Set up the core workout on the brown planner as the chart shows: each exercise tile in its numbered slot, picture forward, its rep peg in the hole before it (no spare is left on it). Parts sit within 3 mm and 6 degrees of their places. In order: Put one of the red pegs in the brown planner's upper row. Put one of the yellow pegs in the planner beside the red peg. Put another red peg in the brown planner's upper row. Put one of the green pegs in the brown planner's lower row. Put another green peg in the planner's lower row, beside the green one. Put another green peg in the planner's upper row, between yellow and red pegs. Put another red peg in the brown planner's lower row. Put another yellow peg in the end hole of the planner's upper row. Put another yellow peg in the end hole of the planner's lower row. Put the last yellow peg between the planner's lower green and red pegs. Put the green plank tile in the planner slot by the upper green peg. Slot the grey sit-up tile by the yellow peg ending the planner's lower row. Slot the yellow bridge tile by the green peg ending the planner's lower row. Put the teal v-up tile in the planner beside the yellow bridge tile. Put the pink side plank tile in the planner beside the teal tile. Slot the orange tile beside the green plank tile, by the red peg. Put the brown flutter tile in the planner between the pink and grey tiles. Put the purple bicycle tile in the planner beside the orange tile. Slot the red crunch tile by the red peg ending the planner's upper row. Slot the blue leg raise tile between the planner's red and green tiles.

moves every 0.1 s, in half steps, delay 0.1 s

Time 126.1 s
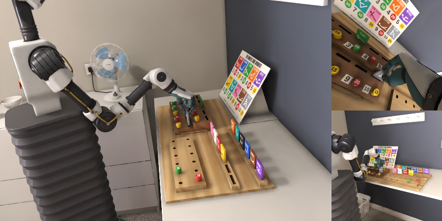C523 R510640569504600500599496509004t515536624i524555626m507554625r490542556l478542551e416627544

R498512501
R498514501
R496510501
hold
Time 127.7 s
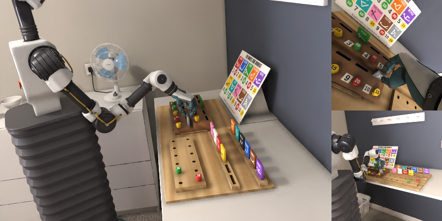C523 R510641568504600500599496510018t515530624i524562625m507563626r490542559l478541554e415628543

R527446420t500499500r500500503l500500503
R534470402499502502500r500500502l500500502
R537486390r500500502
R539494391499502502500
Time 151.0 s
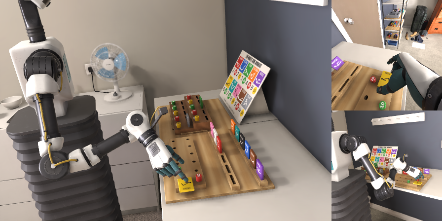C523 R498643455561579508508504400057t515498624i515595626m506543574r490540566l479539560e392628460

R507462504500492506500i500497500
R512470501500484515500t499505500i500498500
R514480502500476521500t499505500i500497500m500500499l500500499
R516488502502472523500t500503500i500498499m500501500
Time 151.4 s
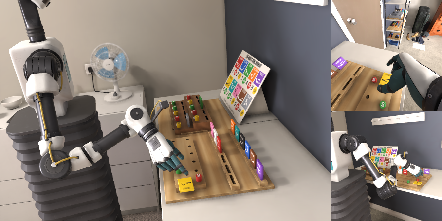C523 R499637455557581511513505401047t515504624i515589626m506543574r490540566l479539560e395625456

R516494502502470523500t500504500i500498500m500500499
R516494502504470522500t501500500i500501500m500500501
R515494504504470522500
R516494502505470520500t500499500
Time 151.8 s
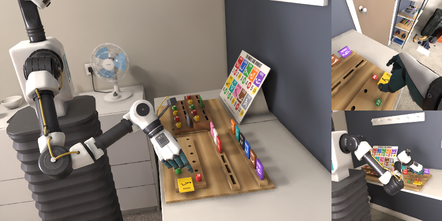C523 R502636456540589523532510406041t515508624i515586626m506544574r490540566l479539559e400616446

R518496503505468518500
R518496503508466517500
R519496505508466515500
R518496503508466515500
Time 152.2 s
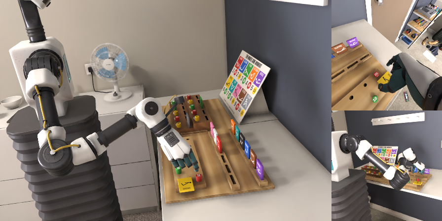C523 R505636456522592534550519415043t515508624i515586626m506544575r490540566l479539559e406608440

R520496504509466511500
R520496504510466509500
R520498504512466508500
R519496505513466504500
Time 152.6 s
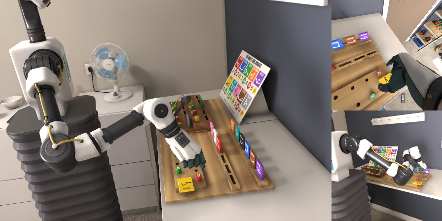C523 R508636457504590543566529431043t515508624i515586626m506544575r490540566l479539559e410604437

R519496505515466500500
R517498505515466498500
R518498503516466496500
R518498503517468492500
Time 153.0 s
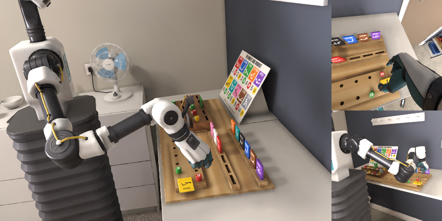C523 R511636458491586551580537452043t515508624i515586626m506544575r490540566l479539559e415601438

R519498505516470488500
R517498505516470486500
R517498505518472482500
R517498505516474480500
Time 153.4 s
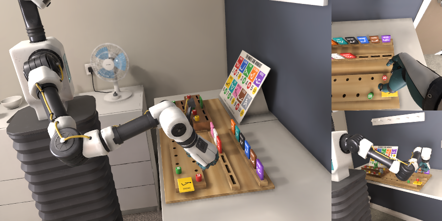C523 R515636459485580558591535476043t515508624i515586626m506544575r490540566l479539559e419600439

R515498504517478478500
R515498504516480473500
R513498504514484473500
R512496503512486472500
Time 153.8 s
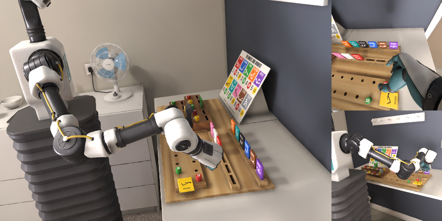C523 R519636459486575565598522495043t515508624i515586626m506544575r490540566l479539559e421599439

R509496505511490476500
R507498504510494480500
R505498504506496485500
R501498502503498490500
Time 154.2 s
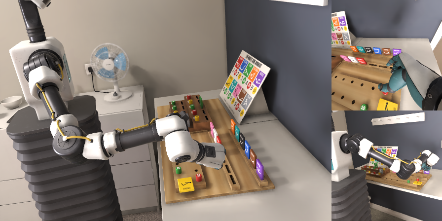C523 R522636460494572570600505504043t515508624i515586626m506544575r490540566l479539559e421599439

R501496502502498494500
hold
hold
hold
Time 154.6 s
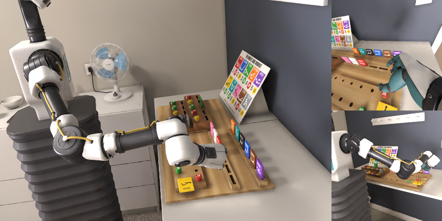C523 R522636460496571571600500506043t515508624i515586626m506544575r490540566l479539559e421599439

hold
hold
R495496503
hold
R495496503
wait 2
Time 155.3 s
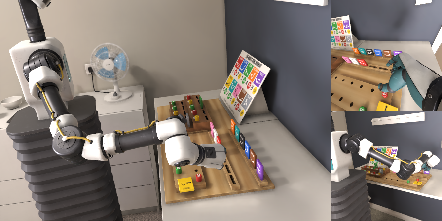C523 R522636460496571571600500506043t515508624i515586626m506544575r490540566l479539559e420599439

hold
B497499500
B486497501
B473493503
B461490504
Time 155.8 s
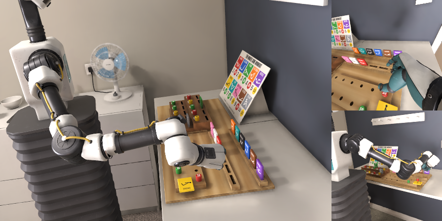C523 R521637460496571571600500506043t515508624i515586626m506544575r490540566l479539559e418599438

B455489504
B455490504
B461491503
B473493502
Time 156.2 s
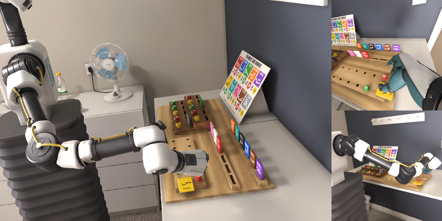C523 R504636452495570571600500507043t515508624i515586626m506544575r490540566l479539559e403598430

hold
hold
hold
hold
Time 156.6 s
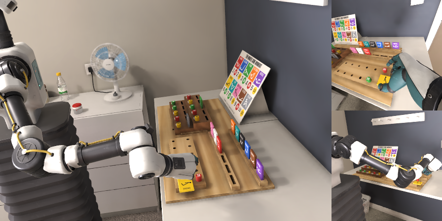C523 R499636450495571571600500507043t515508624i515586626m506544575r490540566l479539559e399599428

hold
hold
hold
hold
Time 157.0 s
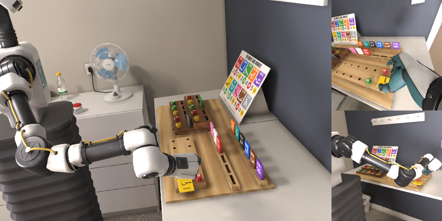C523 R500636451495571571600500507043t515508624i515586626m506544575r490540566l479539559e398599427

hold
R501506502
R501516498
R499530498500502500500
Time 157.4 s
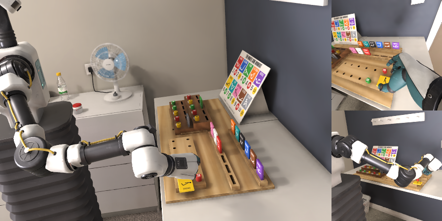C523 R500637450495571571600500507043t515508624i515586626m506544575r490540566l479539559e398599428

R498538499
R498540501
R499534502
R499526504
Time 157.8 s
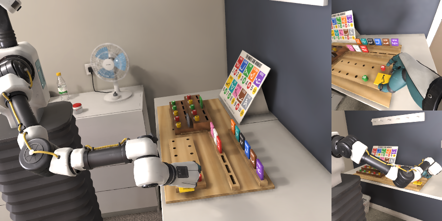C523 R500644450495570571600500507043t515508624i515586626m506544575r490540566l479539559e400602431

R498518501
R498508501
hold
hold
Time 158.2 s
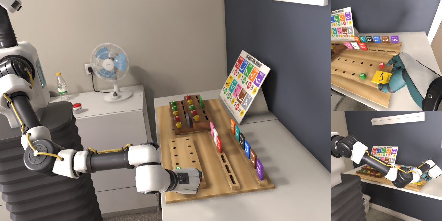C523 R500649450495570571600500507043t515508624i515586626m506544575r490540566l479539559e401604433

hold
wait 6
R496504501
R494514498
R494522498
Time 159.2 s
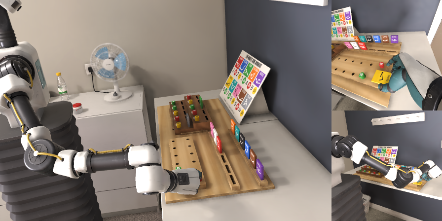C523 R500650449495571571600500506043t515508624i515586626m506544575r490540566l479539559e401604433

R498522499
R499518504
R497514503
R495514503
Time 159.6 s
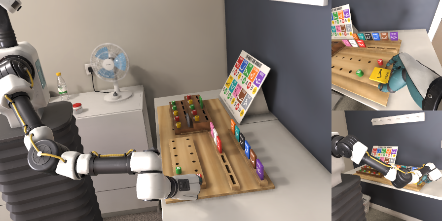C523 R500655449495570571600500507043t515508624i515586626m506544575r490540566l479539559e402605435

R498510501
R498506501
hold
R497496503
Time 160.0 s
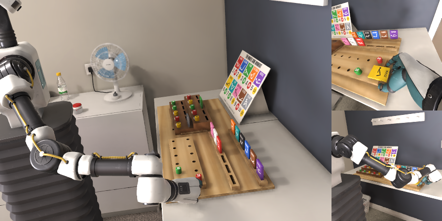C523 R500657449495570571600500506043t515508624i515586626m506544575r490540566l479539559e403606436

Rt500505500i500496500
hold
Ri500496500
Rt500504500i500495500
hold
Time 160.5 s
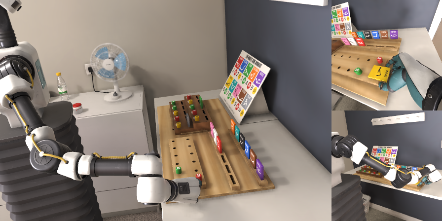C523 R500657449495570571600500506036t515512624i515582626m506544575r490540566l479539559e403606436

Rt500503500i500495500
Rt500503500i500495500
Rt500504500i500494500
Rt500502500i500497500m500500499
Rt501506499i501494499m500500498r500500499l500501499
Rt501511499i501490498m500500497r500500497l500500497
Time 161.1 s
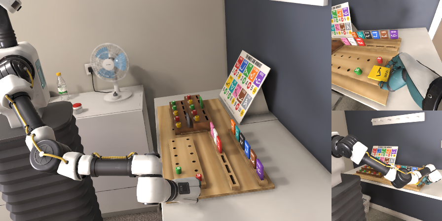C523 R500657449495570571600500506031t515515625i515577626m506544575r490540566l479539559e403606436

Rt501512499i501489498m500500497l501500497
Rt500513498i501488498m500500497r500500497l501500497
Rm500500497r500500497l501501498
Rm500500497l500500498
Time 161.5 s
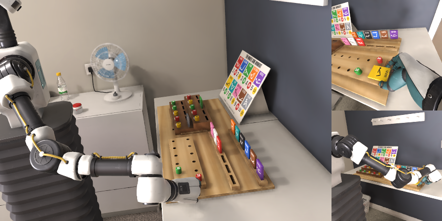C523 R500657449495571571600500506029t515516624i515576625m506544570r490540562l479539556e403606436

Rm500500497r500500497l500500498
hold
R498488501m500500497r500501497l500501498
R497480503
R498476501m500500497l500501498
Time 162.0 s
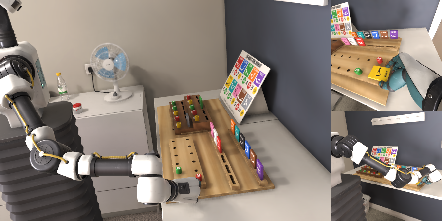C523 R500657449495570571600500506029t515516624i515576625m506544567r491540559l479540553e403606436

R497476503t501512498r499501498
R498474501
R498474501m500501499r499501499l500501499
R498480501
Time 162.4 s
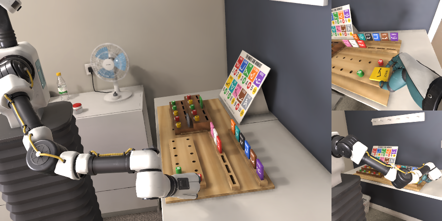C523 R500653449495571571600500506029t515516624i515576625m506544564r490542556l479541551e401605434

hold
hold
hold
R498480501
R498460501
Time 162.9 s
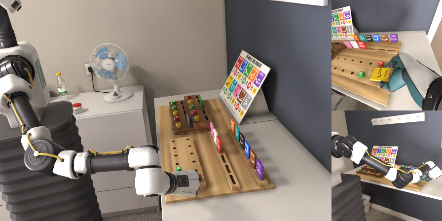C523 R500651449495571571600500506030t515516624i515576625m506545563r490542556l478542551e401604433

R498436501
R497424503
R497424503
R497436503
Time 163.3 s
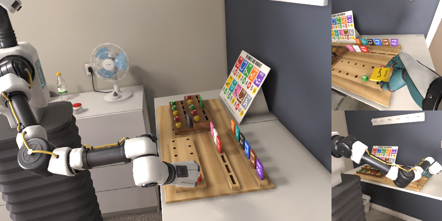C523 R500640449496571571600500506030t515516624i515576625m506545563r490542556l478542551e399600428

R499452502
R499464502
hold
R497490503
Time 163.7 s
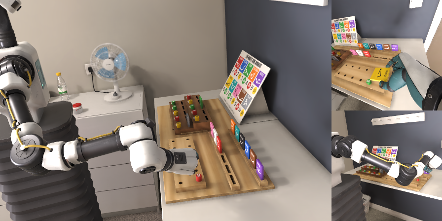C523 R500630449496571571600500506030t515516624i515576625m506545563r490542556l478542551e398596425

Rt502512499r500501500
hold
hold
B500500503
